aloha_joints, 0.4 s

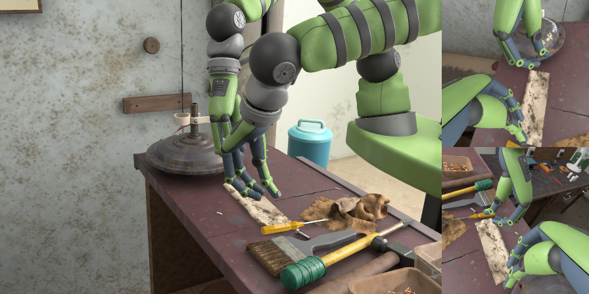R joints -24 46 -7 76 1 48 -17, 672 13 82, -32 -4 -95, 75 60 -27, 15, tips 15 26 146, 23 56 144, 6 56 144. L joints 0 47 12 68 -11 63 -40, 698 158 62, -34 18 -92, -52 79 34, 17, tips 15 -25 147, 23 -57 144, 6 -57 143. Torso joints 392. Camera 1099 760 430, -43 -82 -37, -89 45 2
[0.004, 0.822, 0.203, 1.185, -0.187, 1.108, -0.694, 0.14, 0.015, -0.025, 0.147, 0.023, -0.057, 0.144, 0.006, -0.057, 0.143, -0.426, 0.798, -0.123, 1.326, 0.024, 0.833, -0.300, 0.13, 0.015, 0.026, 0.146, 0.023, 0.056, 0.144, 0.006, 0.056, 0.144, 0.392]

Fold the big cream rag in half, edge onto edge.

[0.096, 0.708, 0.314, 1.391, -0.190, 0.895, -0.952, 0.14, 0.015, -0.026, 0.147, 0.023, -0.056, 0.144, 0.006, -0.057, 0.143, -0.469, 0.556, -0.154, 1.675, -0.073, 0.518, -0.361, 0.13, 0.015, 0.026, 0.147, 0.023, 0.056, 0.144, 0.007, 0.056, 0.144, 0.392]
